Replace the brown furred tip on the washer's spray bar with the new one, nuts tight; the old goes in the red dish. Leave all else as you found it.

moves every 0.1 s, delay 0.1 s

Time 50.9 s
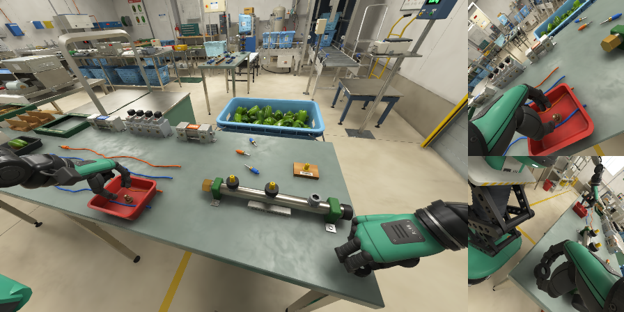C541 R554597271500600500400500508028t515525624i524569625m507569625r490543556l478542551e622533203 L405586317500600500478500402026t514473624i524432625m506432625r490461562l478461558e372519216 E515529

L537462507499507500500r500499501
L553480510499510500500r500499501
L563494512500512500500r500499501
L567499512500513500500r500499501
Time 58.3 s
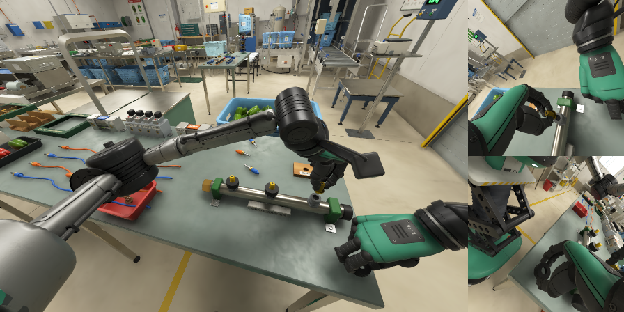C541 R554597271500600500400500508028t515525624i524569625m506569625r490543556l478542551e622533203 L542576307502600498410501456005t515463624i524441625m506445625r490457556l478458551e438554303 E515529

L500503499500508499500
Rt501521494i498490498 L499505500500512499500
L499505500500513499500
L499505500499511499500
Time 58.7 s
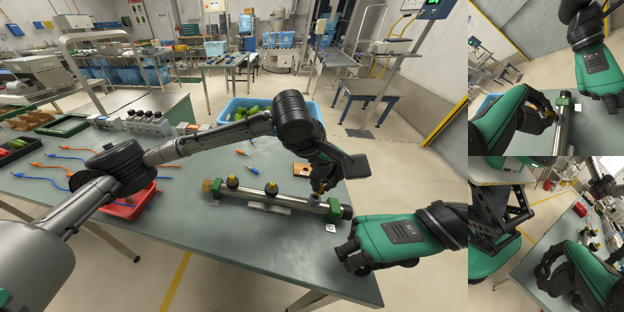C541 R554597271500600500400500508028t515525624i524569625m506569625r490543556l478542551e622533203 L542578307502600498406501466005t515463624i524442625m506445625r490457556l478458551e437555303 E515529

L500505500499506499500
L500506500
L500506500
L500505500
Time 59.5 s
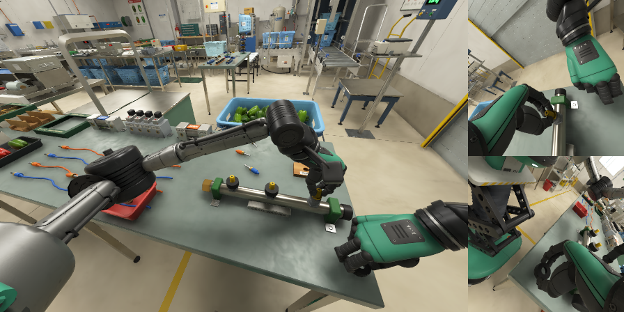C541 R554597271500600500400500508028t515525624i523569625m506569625r490543556l478542551e622533203 L542582307503600497403502475005t515463624i524442625m506445625r490457556l478458551e435557302 E515529

L500505499
L500503499
Lt501490497i498506498
L500503500t501489496i498507497m500504498
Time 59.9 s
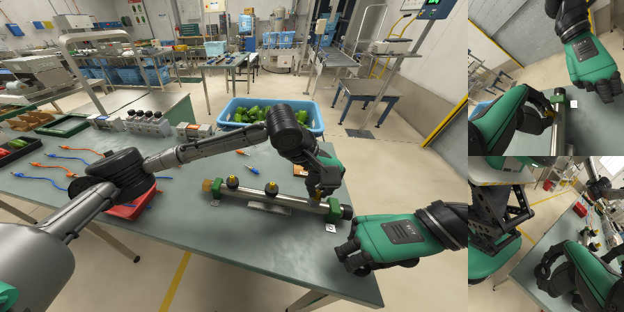C541 R554597271500600500400500508028t515525624i523569625m506569625r490543556l478542551e622533203 L542584307503600497403503475005t515463624i524442625m506445625r490457556l478458551e435558302 E515529

Lt501488496i498508497m500505498
Lt501487495
L500500500
hold
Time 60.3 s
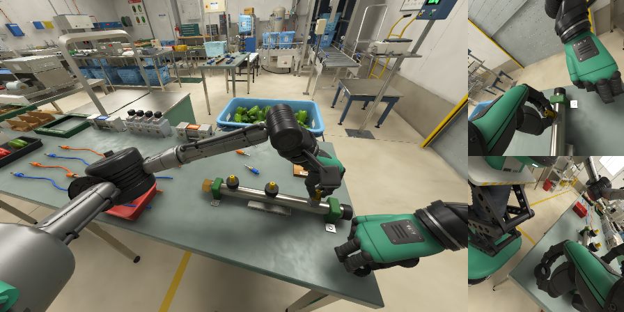C541 R554597271500600500400500508028t515525624i523569625m506569625r490543556l478542551e622533204 L542584307504600497403503475005t515463624i524442625m506445625r490457556l478458551e435558302 E515529

L500500500
hold
hold
hold
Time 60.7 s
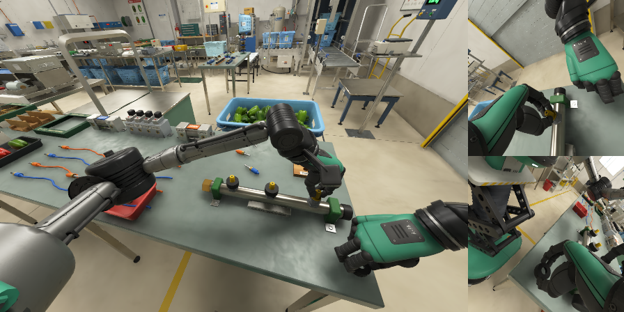C541 R554597271500600500400500508028t515525624i523569625m506569625r490543556l478542551e622533203 L542584307503600497403502475004t515463624i524441625m506445625r490457556l478458551e435558302 E515529

Rt500521494 Lt500494498i499504499m500502499
Lt500499500i500501500m500501500
Lt500501500i500499500m500499500
Lt500502500i500498500m500498500
Lt500502500i500498500m500497500
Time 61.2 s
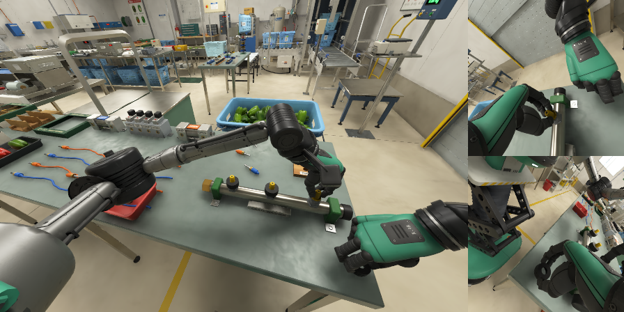C541 R554597271500600500400500508028t514525624i523569625m506569625r490543556l478542551e622533203 L542584307503600497403502475007t515464624i524440625m506445625r490457556l478458551e435558302 E515529

Lt500503500i500497500m500496500
Lt500506500i500494500m500490500r500501504l500501503
Li500495500m500492500
Li500498500r500502507l501502506
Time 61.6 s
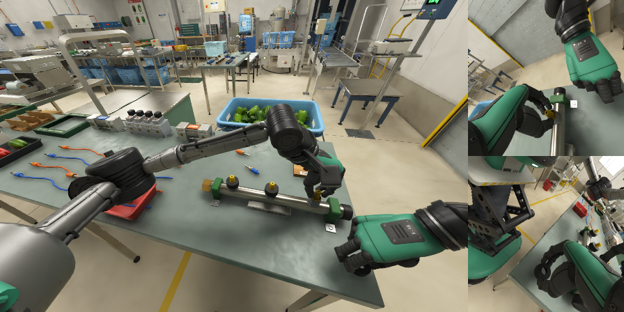C541 R554597271500600500400500508028t514525624i523569625m506569625r490543556l478542551e622533203 L542584307503600497403502475017t515469624i524435625m506438625r490458558l478459552e435558302 E515529

Ll500501504
L500498499t500504500i500498500m500497500r500500503l500500503
L500495499r500500502l500500502
R499493502500495500500 L500488500r500500502
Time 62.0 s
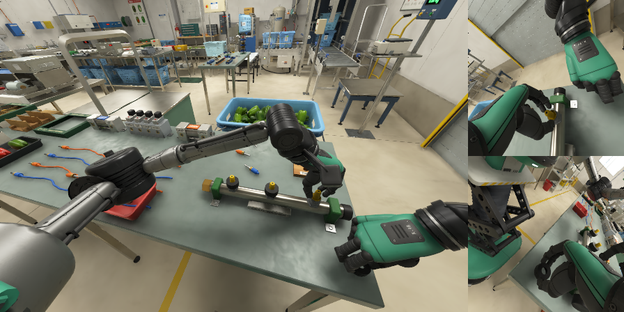C541 R554597271500600500400500508028t514525624i523569625m506569625r490543556l478542551e622533203 L542583307503600497403502475024t515472624i524434625m506433625r490459563l478460557e435558302 E515529

R498481505500486500500 L499480500
R497467509500475500500 L499472500501500501500l500500501
R495455513500465500500 L499465500502500502500r500501501
R494449517499458500500e486469555 L488467503503499502500
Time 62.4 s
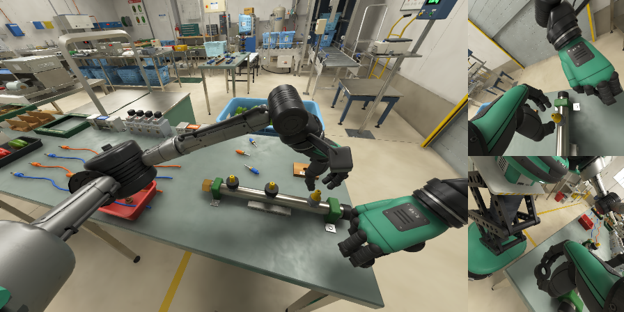C541 R553585275500600501403500475028t514525624i523569625m506569625r490543556l478542551e620527215 L541572307502600498403501475028t515475624i524432625m506432625r490459565l478460559e437553303 E515529

R493449519499454500500e479468560 L469475507502497502500l501500501
R490456523499451500500e471471563 L451486511501496502500
R487469528499449499500e464478564 L443493513500495501500l501501501
R486481532499449499500t502521494i498489497e457483562 L441497513500495500500
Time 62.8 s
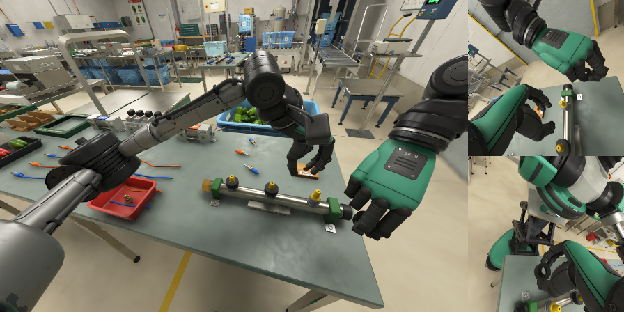C541 R550568282499600500434500424028t514525624i523569625m506569625r490543556l478542551e613518233 L527565310500600500404500471028t515475624i524432625m506432625r490460566l479460559e429550303 E515529

R487491534499449499500e454492557 L440500513500495500500
R487495535500449499500e453496549 L441500513500495501500
R487496535500451499500e450488539 L441499513499494501500
R488496529500457499500e452476525 L443500512499495501500
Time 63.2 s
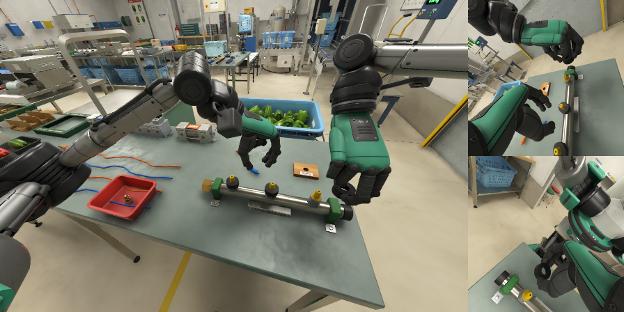C541 R544564296499600500502500400028t514525624i523569625m506569625r490543556l478542551e595513256 L503564315500600501407501464028t515475624i524432625m506432625r490460566l479461560e406550295 E515529

R491496522500467499500e460473513 L447499511500495501500
R496499514500479499500e476483505 L457500509500496501500
R500499507 L469499507500497500500
R501500502501498500500 L482499504
